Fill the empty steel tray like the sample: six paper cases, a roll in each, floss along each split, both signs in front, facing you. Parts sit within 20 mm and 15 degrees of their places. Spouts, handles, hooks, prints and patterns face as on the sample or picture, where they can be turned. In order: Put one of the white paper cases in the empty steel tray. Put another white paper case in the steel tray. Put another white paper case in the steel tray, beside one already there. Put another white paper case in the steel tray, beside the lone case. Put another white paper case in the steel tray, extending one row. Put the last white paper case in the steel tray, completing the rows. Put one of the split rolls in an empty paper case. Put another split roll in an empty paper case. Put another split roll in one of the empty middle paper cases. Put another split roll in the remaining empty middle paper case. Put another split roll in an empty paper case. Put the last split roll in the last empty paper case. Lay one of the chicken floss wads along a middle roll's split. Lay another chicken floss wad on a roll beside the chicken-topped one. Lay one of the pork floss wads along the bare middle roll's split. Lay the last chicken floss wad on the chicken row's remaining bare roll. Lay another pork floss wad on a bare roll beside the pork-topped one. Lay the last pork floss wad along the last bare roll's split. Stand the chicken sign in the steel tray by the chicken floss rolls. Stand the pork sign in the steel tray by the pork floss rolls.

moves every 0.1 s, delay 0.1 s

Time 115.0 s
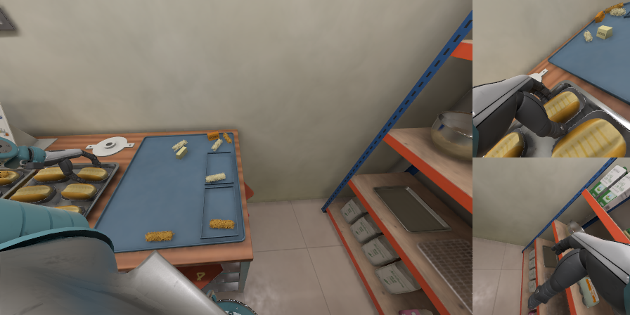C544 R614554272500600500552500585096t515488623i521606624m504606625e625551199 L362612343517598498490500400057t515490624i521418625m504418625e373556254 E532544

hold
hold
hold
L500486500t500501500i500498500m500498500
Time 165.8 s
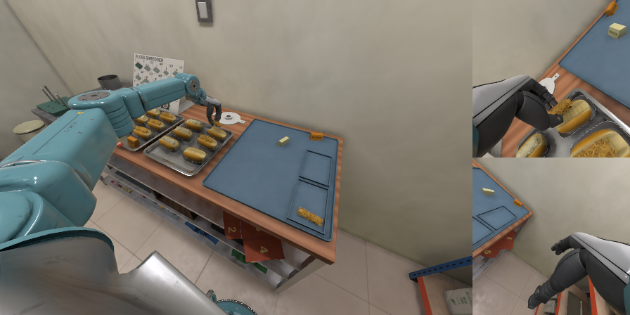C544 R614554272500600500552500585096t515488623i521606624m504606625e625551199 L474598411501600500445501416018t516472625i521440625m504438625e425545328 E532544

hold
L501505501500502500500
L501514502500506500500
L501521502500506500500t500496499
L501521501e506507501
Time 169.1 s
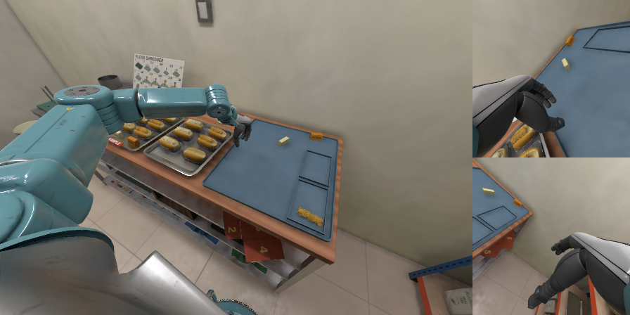C544 R614555272500600500552500585096t515488623i521606624m504606625e625552199 L506596369500600501441501419035t515478625i521428626m504428625e422541327 E532544

L532501457
L532500457
L532500457e533498506
L532500457500499500500
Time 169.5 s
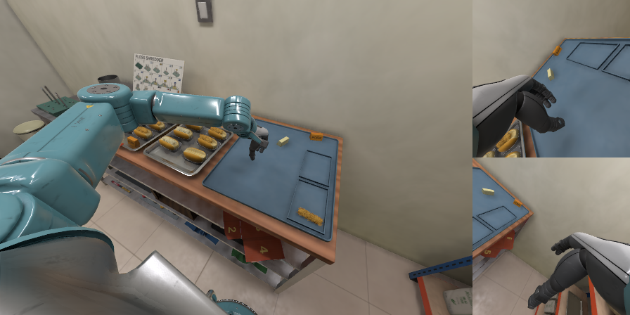C544 R614554272500600500552500585096t515488623i521606624m504606625e625551199 L520596351500600500441500419035t515478625i521428626m504428625e432542330 E532544

L532500457
L532500456
L532500457499500500500e545500499
L532500457e547499496
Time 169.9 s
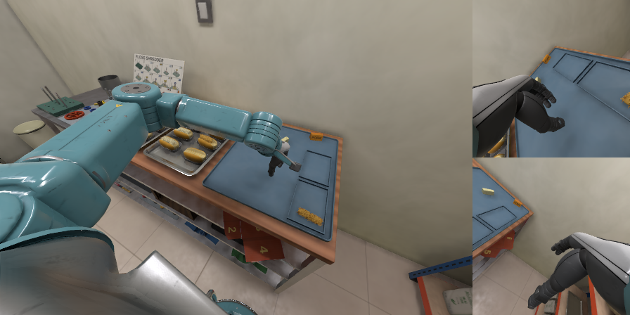C544 R614555272500600500552500585096t515488623i521606624m504606625e625552199 L535596330500600500442500418035t515478625i521428626m504428625e453542332 E532544

L532503458e549502492
L530506460500499500500e545505490
L525511466
L519513474
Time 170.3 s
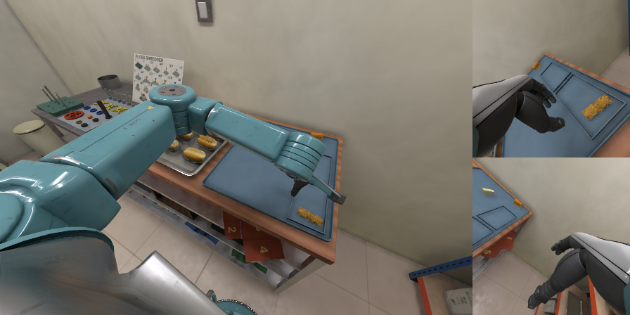C544 R614554272500600500552500585096t515488623i521606624m504606625e625551199 L548597313500600500443500418035t515478625i521428626m504428625e471543328 E532544

L510510485
L504504495
hold
hold
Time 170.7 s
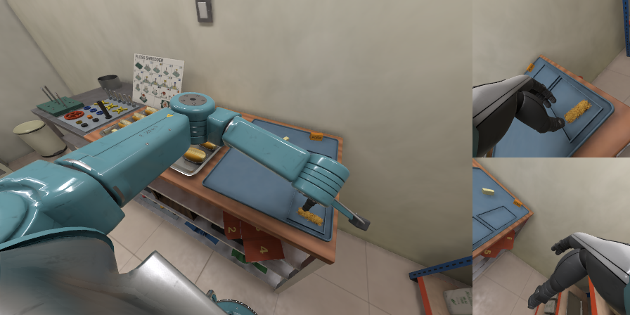C544 R614554272500600500552500585096t515488623i521606624m504606625e625551199 L552601307500600500443500418035t515478625i521428626m504428625e476545326 E532544

hold
L508507495
L515515490500501500500
L514525491
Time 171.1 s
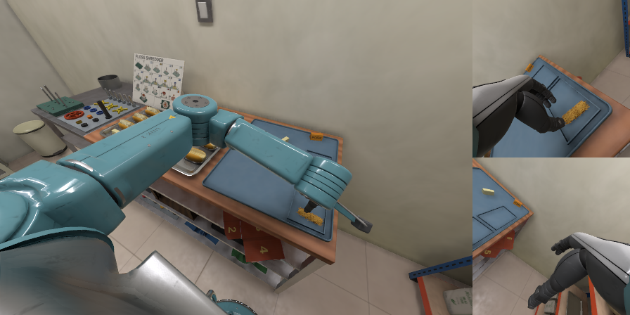C544 R614554272500600500552500585096t515488623i521606624m504606625e625551198 L554603306500600500443500418035t515478625i521428626m504428625e477546326 E532544

L508530495t500494500i500504500m500503500e509515493
L502529498t500492500i500506500m500505500e505514495
L501522499t500492500i500506500m500505500e502511497
L500513500t500493500i500506500m500505500
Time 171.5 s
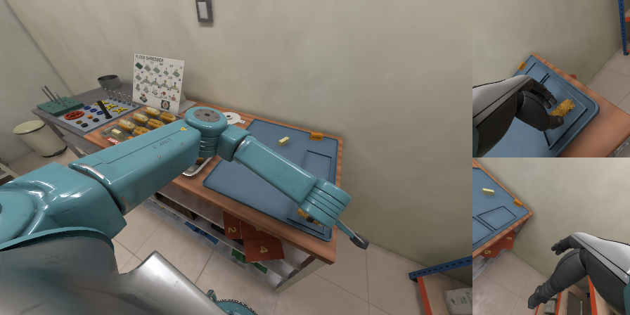C544 R614554272500600500552500585096t515488623i521606624m504606625e625551199 L557614304500600500442500418026t515473625i521433626m504432625e481552323 E532544

Lt500494500i500506500m500505500
Lt500499499i500501500m500505500
Lt500496499i500503499m500501500
Lt500493498i500504499m500500499
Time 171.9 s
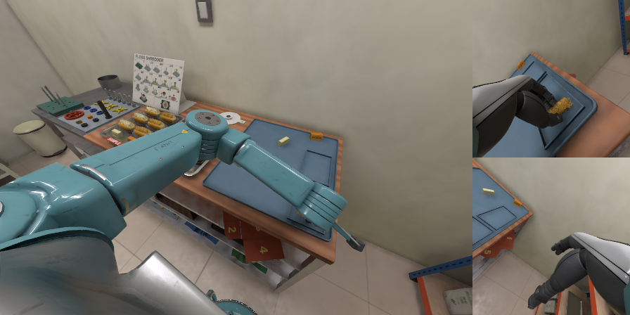C544 R614554272500600500552500585096t515488623i521606624m504606625e625551199 L557616304500600500442500418019t515470625i521436626m504436626e481554322 E532544

hold
Lm500501499
L500492500t501495499
L500478500
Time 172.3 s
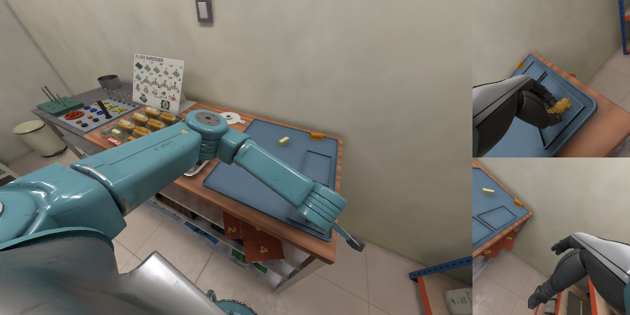C544 R614554272500600500552500585096t515488623i521606624m504606625e625551198 L557615304500600500442500418017t515468625i522436626m504435625e481553322 E532544

L496465503
L487457509500499500500e487474510
L477458516
L468465521500498500500
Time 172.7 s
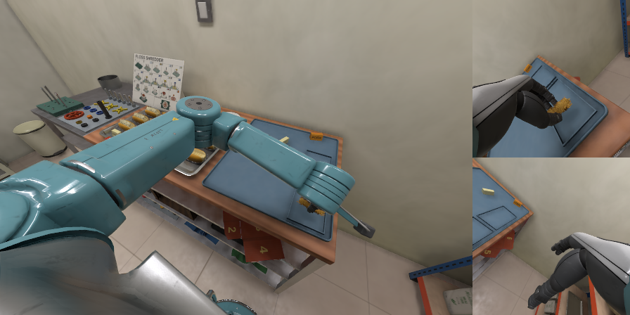C544 R614554272500600500552500585096t515488623i521606624m504606625e625551199 L552599307500600500443500418017t515468625i522436626m504435625e475544326 E532544

L462475525500498501500
L458484528500498501500e452489512
L456492530500497500500e447492509
L455497530500497500500e445496505
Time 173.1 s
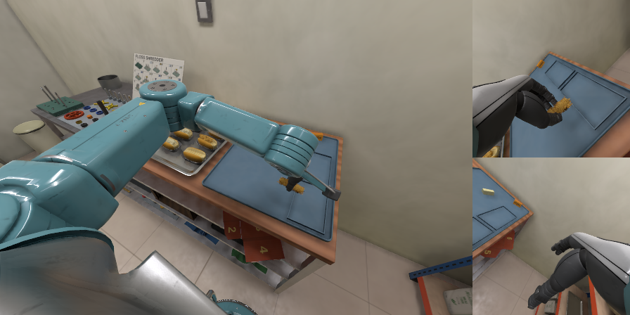C544 R614554272500600500552500585096t515488623i521606624m504606625e625551198 L535591319500600500446500416017t515468625i522436626m504435625e455539331 E532544

L454500530500498501500e444499501
L454501530500498501500e443500497
L455500530500497500500e445500492
L455500530500497500500e446500488
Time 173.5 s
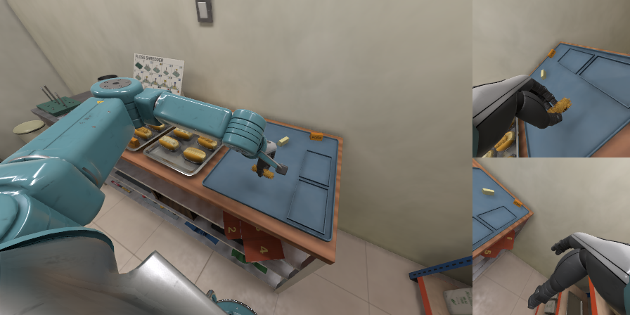C544 R614554272500600500552500585096t515488623i521606624m504606625e625551198 L518591330500600500448500414017t515468625i522436626m504435625e437539331 E532544

L455500530500498501500e448500484
L455501530500498501500e450500481
L455500530500497500500
L454500530500497500500
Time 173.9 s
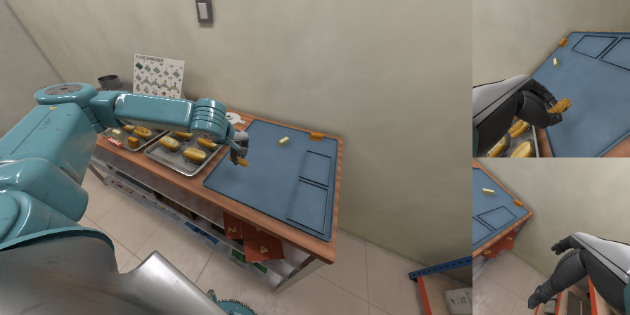C544 R615555272500600500552500585096t515488623i521606624m504606625e625552198 L496592344500600500452500412017t515468625i522436626m504435625e410540322 E532544

L454500531500497500500
L455500530
L455500530500498500500
L455500530501497501500
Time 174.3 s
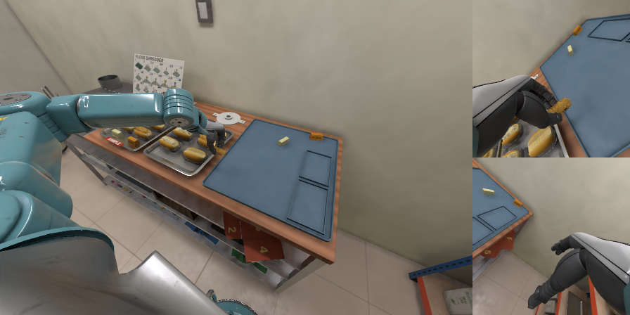C544 R614555272500600500552500585096t515488623i521606624m504606625e625552198 L477591357500600500455500411017t515468625i522436626m504435625e396540312 E532544

L455504530501497501500
L457508529500498500500
L461513526500498500500
L468515521500498500500
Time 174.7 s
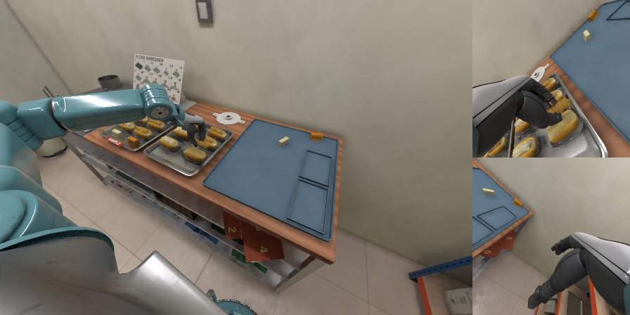C544 R615555272500600500552500585096t515488623i521606624m504606625e625552198 L461594368500600500458500409017t515468625i522436626m504435625e390540306 E532544

L479513514
L490507506
hold
hold
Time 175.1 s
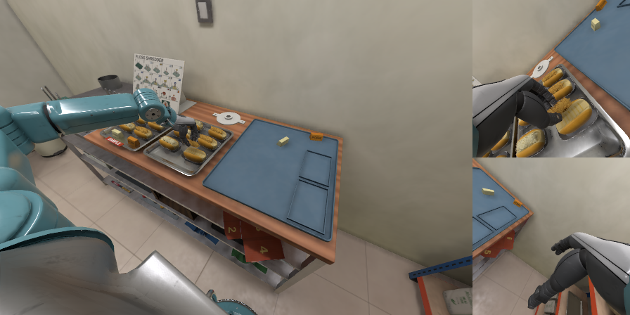C544 R614555272500600500552500585096t515488623i521606624m504606625e625552198 L453598372500600500459500409017t515468625i522436626m504435625e388541303 E532544

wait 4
L501499500
hold
hold
hold
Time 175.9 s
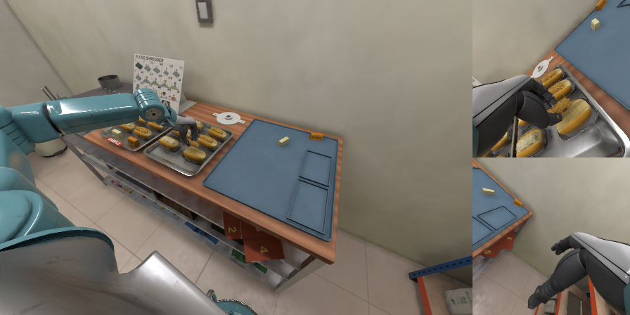C544 R614555272500600500552500585096t515488623i521606624m504606625e625552198 L453598372500600500459500409017t515468625i522436626m504435625e388541303 E532544

L500511499
L500521498500499500500
L499523498
L500518499t501497499
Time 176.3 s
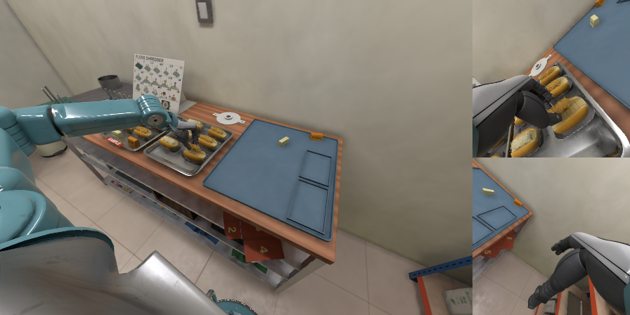C544 R614555272500600500552500585096t515488623i521606624m504606625e625552198 L453604372500600500460500409017t515468625i522436626m504435625e388542304 E532544

L500511500t500499500i500501500m500501500
Lt500501500i500499500m500499500
Lt500501500i500498500m500498500
Lt500502500i500498500m500497500
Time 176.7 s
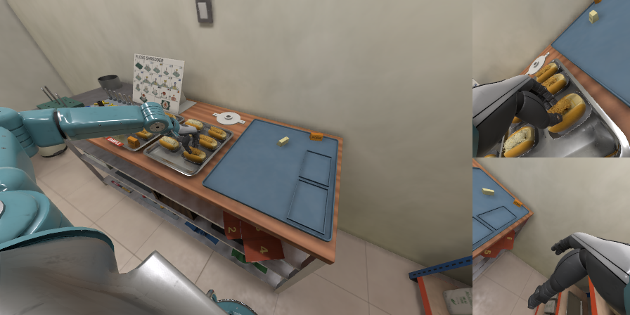C544 R614555272500600500552500585096t515488623i521606624m504606625e625552198 L453607372500600500460500409019t515469625i522436626m504435625e389542304 E532544

Lt500502500i500497500m500497500
Lt500507500i500495500m500494500
Lt500512499i500490499m500490500
Lt500513499i500489499m500489500
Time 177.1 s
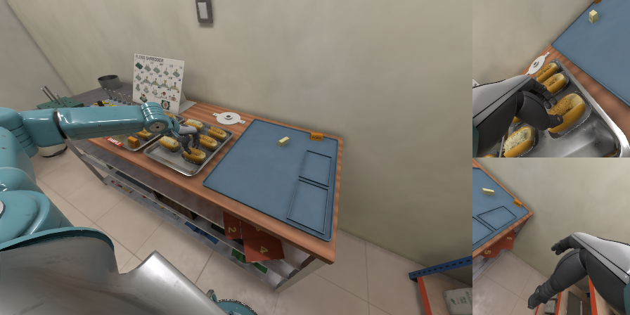C544 R614555272500600500552500585096t515488623i521606624m504606625e625552198 L453607372500600500460500409029t515474625i522431626m504429625e389542304 E532544

Lt500509500m500493500
Lm500498500
hold
Lt500502500i499499500m500499500
L500502500t500506500i499494500m500494500
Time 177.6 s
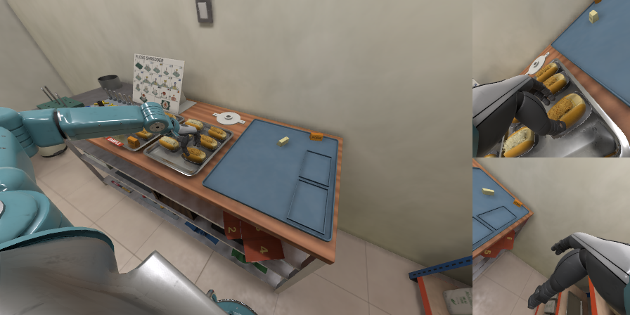C544 R614555272500600500552500585096t515488623i521606624m504606625e625552198 L453607372500600500460500409049t515485625i522421625m504421625e389542304 E532544

L500505500
L500507500i500496500
L500508500
L501508500
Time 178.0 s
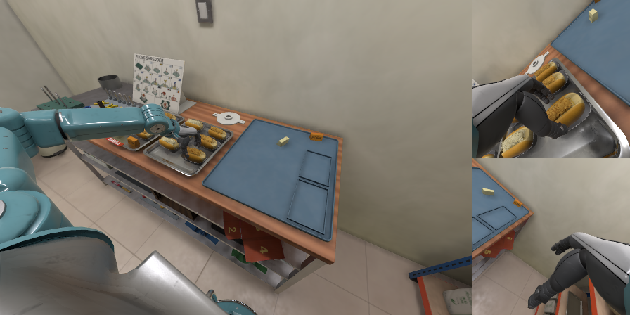C544 R614555272500600500552500585096t515488623i521606624m504606625e625552198 L453609372500600500460500409060t515490625i521416625m504416625e389542304 E532544

L501508501
hold
L500502500
hold
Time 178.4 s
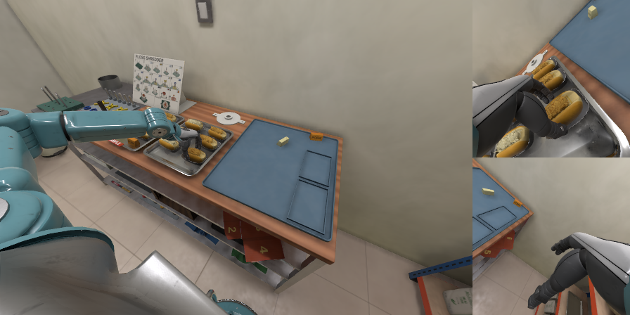C544 R614555272500600500552500585096t515488623i521606624m504606625e625552198 L454612372500600500460500409060t515491625i521416625m504415625e390543305 E532544

Lt501495500i500505500m500505500
hold
Lt500495500i500505500m500505500
Lt500496500i500505500m500505500
